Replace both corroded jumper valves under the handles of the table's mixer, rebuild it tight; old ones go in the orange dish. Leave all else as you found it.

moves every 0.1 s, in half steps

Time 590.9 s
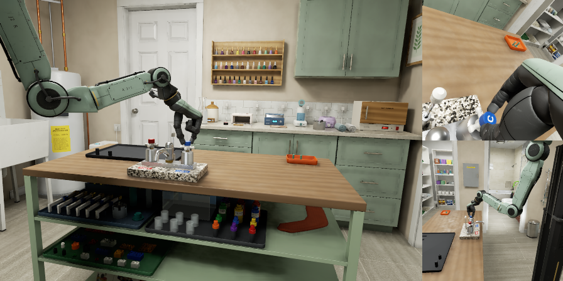C510 R479548509500600500588500548008t519537648i521575650m508554576r486551567e386509442

R499500498500550500500
R499500498498550501500
R499500498498550501500
R499500498500550500500t504520494
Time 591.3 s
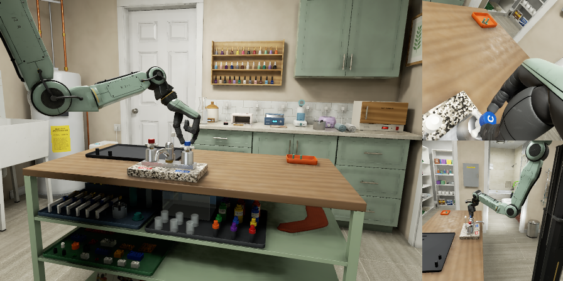C510 R479548509500600500599500512008t518537648i521575650m508554576r486551567e385508445

R499500498500550500500
R499500498498550501500
R499500498498552501500
R499500498498552501500
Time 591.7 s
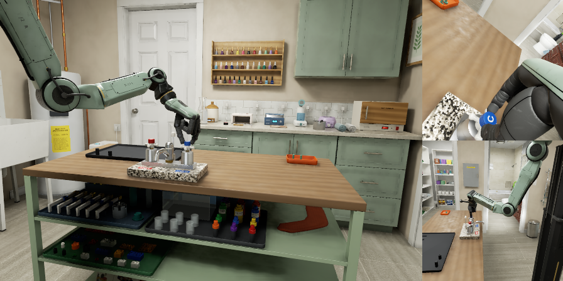C510 R479548509500600500596500474008t517537648i521575650m508554576r486551567e388506451

R499500498498550501500t507520494
R499500498498548501500
R499500498500538500500
R499500498501526502500
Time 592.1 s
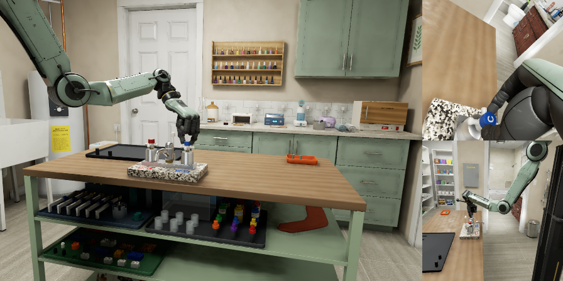C510 R479548509501600500584499445008t516537648i521575650m508554576r486551567e392503458

R499500498499520503500
R500500500498518501500t509520494i503481494
R501500502500516500500
R501500502500518500500
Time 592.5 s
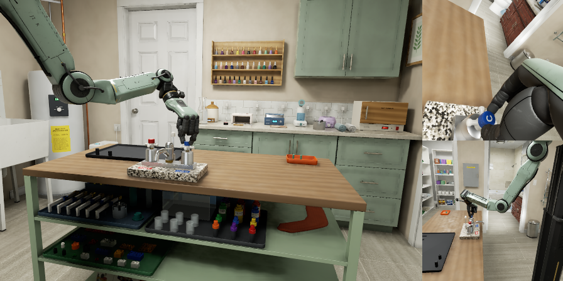C510 R479548508500600500576500435008t516537648i521574650m508554576r486551567e395501461

R501500502500530500500
R501500502500544500500t510521494
R501500502500550500500
R502500503501548502500
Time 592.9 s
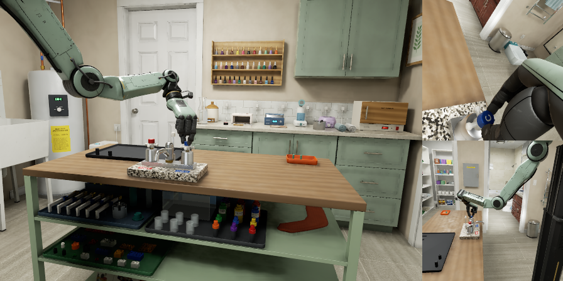C510 R478548508501600500552500414007t516538648i521574650m508554576r486551567e400496468

R505500504501532502500
Rt512520494
R505500504500502500500
Rt514520494
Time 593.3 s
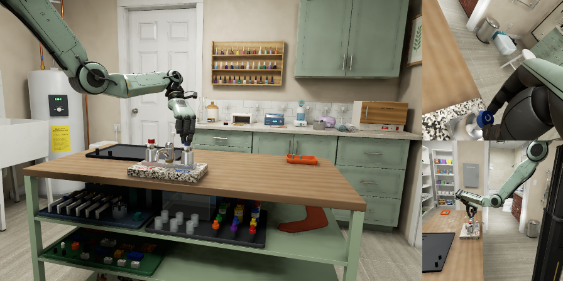C510 R478548508500600500543500410006t515539648i521574650m508554576r486551567e403493471

R501500502
hold
hold
hold
R510500506t510518494i502485495
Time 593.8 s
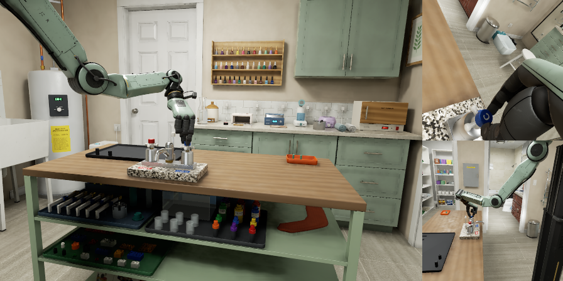C510 R477548508500600499543500410006t518539648i521573650m508554576r486551567e403493470

R511500507t505508498i501493498
Rt501500500i500499500
R510500506502498499500t501499500i500501500
hold
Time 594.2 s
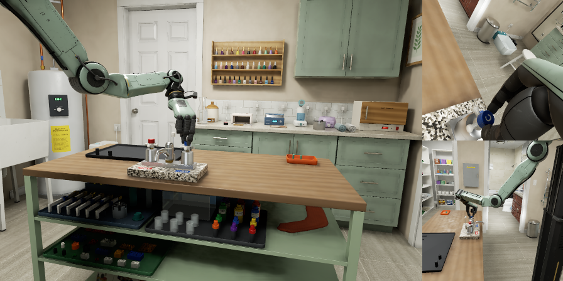C510 R478548508500600500543500410010t516536648i521576650m508554576r486551567e403493471

R506500503500498500500t502500500
R503500501500498500500t502499500i500500499
R500496500t502495500i499504500m500500502r500499502
R500488500t503491500i499510500r500499506
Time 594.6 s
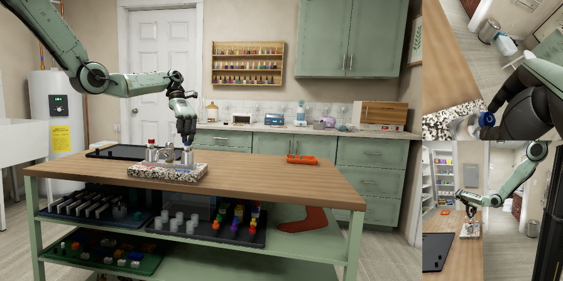C510 R479547509500600500544500410014t518533648i520579650m508554577r486551568e403493471

R500480500t503488500i499513500m500499508r501497508
R500472500500492500500t501489500i499512500m500500507r501498508
R500468500500478500500t500489500i500511500m499500507r501499506
R494470497500468500500t500489500i500510500m499500506r500500504
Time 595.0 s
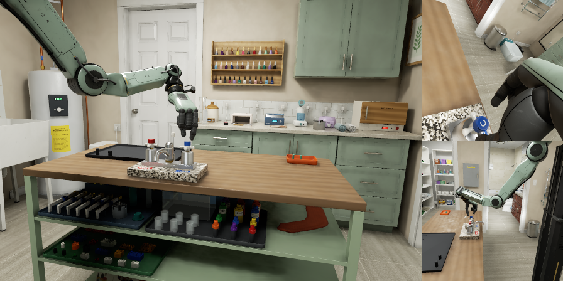C510 R479541509500600500554500416036t519519648i519594650m508553585r487548578e402494469

R488474495500466500500t500491500i500508500m500499505
R485476494500464500500r500500502
R483478494500464500500m500500502r500500501
R481480490499464498500
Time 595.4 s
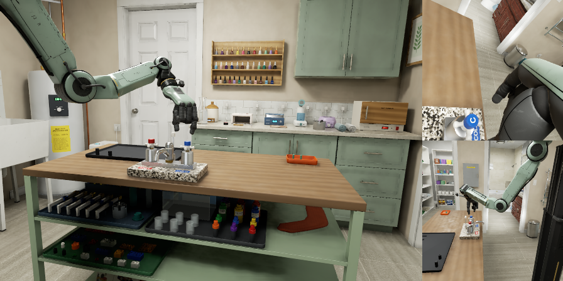C510 R475536507500600500575500433046t519512648i519600650m508553589r487548580e395500463

R481480490499464498500
R479480491500466500500
R479482491500466500500
R479484491500464500500
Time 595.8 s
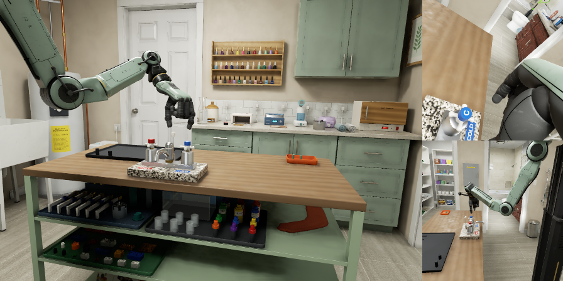C510 R471532505500600500590499456046t519511648i519600650m508553590r487548580e389505456

R478482490500464500500
R478482490500464500500
R478482490500464500500
R479484491501466502500
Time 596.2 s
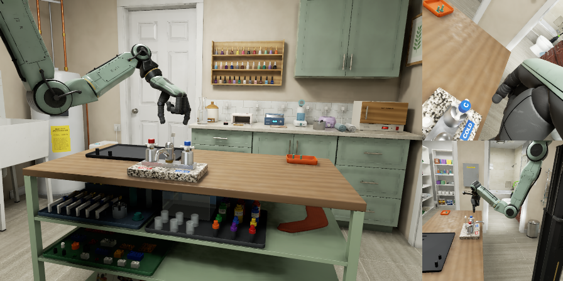C510 R466528503500600500598499482046t519511648i519600650m508553590r487548580e383508448

R478484490501466502500
R478484490500464500500
R478484490500464500500
R478484490500466500500
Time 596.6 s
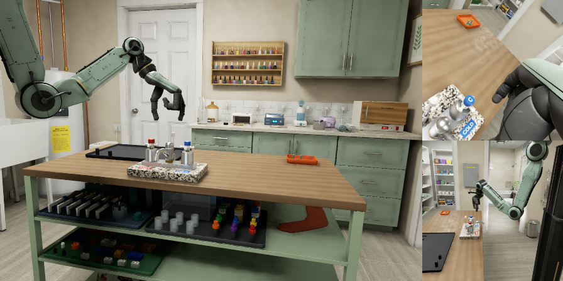C510 R461524501500600500600500509046t519511648i519600650m508553590r487548580e379510442

R479484491500468500500
R488492495500480500500
hold
hold
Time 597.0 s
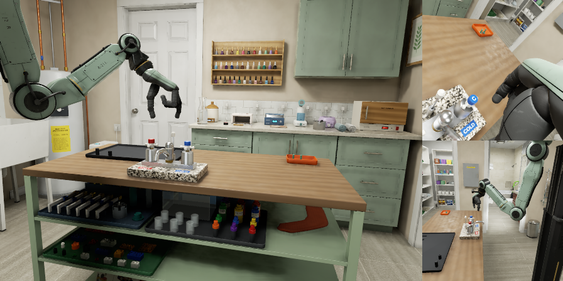C510 R459522500501600500598499522046t519511648i519600650m508553590r487548580e377511439

R500500500501500502500
hold
hold
hold
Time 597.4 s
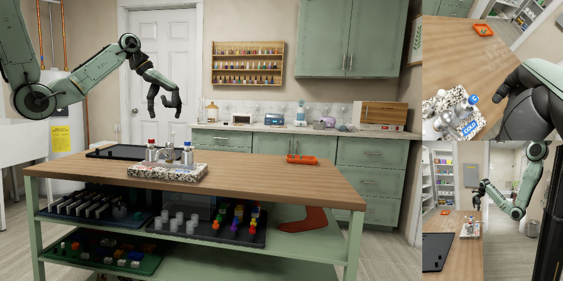C510 R459522500500600500598500522046t519511648i519600650m508553590r487548580e377511439

hold
hold
hold
hold
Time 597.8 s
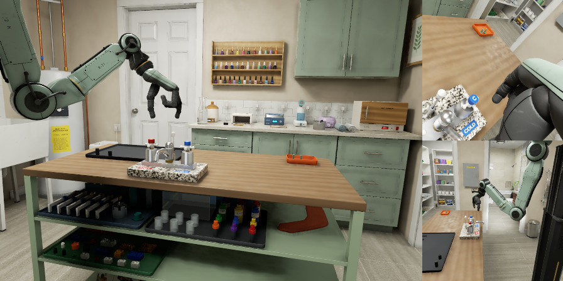C510 R459522500500600500598500522046t519511648i519600650m508553590r487548580e377511439

hold
hold
hold
hold
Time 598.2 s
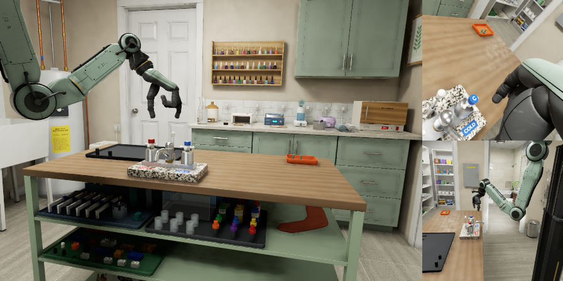C510 R459522500500600500598500522046t519511648i519600650m508553590r487548580e377511439

done
